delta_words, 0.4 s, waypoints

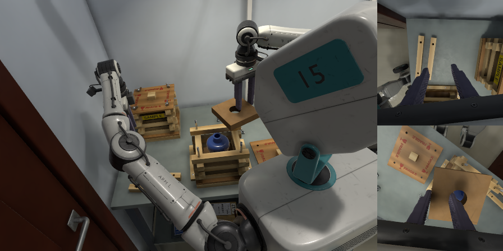R 133 531 697, -1 100 0, -89 -1 -45, 41. L -301 577 670, 0 100 0, -20 0 98, 52. Base. Camera 846, -9 66 75, 99 14 0

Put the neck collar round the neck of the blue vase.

R left 47 near 18 cw 17 close 2 L right 0 tipaway 0 B500500500
